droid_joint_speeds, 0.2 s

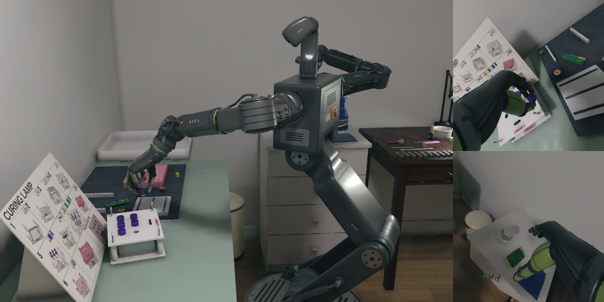R joints 85 130 -64 125 82 -76 39, 219 -565 259, 2 -1 -100, 74 -67 2, 96, tips 15 -12 123, 21 106 124, 4 106 125, -13 107 122, -28 104 102. L joints 50 108 -63 115 62 -52 62, 358 550 130, 1 0 -100, -80 -60 -1, 14, tips 14 -33 125, 23 -63 126, 6 -60 125, -10 -43 56, -22 -42 51. Torso joints 381. Base. Camera -469 1526 661, 45 -84 -31, -88 -47 -2

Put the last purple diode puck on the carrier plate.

[0.00, -0.01, 0.01, -0.01, 0.00, 0.00, 0.00, 0.00, 0.000, 0.000, 0.000, 0.000, 0.000, 0.000, 0.000, 0.000, 0.000, 0.000, 0.000, 0.000, 0.000, 0.000, 0.000, -0.04, 0.44, -0.33, -0.48, 0.51, 0.62, -0.59, 1.00, 0.000, 0.000, 0.000, 0.000, 0.000, 0.000, 0.000, 0.000, 0.000, 0.000, 0.000, 0.000, 0.000, 0.000, 0.000, -0.002, 0.000, 0.000, 0.00]
